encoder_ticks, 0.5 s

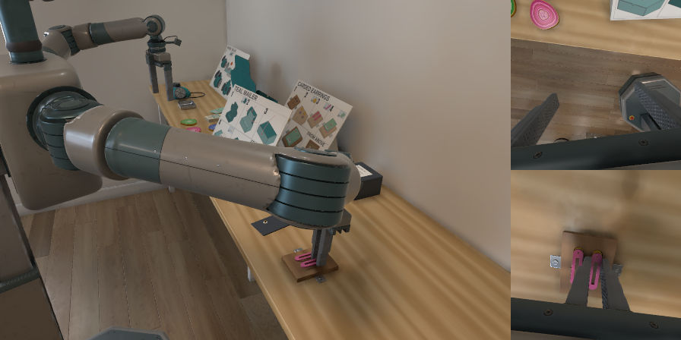R joints 92 66 -113 105 -91 72 -127, 520 -444 33, -7 2 -100, -26 -96 0, 16. L joints 106 69 -95 105 98 -98 36, 539 459 255, 0 0 -100, 0 -100 0, 128. Torso joints 764. Base. Camera -47 -918 665, 54 70 -46, 79 -61 0
3094,2805,765,3238,1009,2866,603,16,3254,2835,962,3240,3162,938,2457,128,764,0,0,2048

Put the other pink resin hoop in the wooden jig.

3087,2803,764,3236,1005,2859,602,10,3254,2835,962,3241,3162,938,2457,128,764,0,0,2048
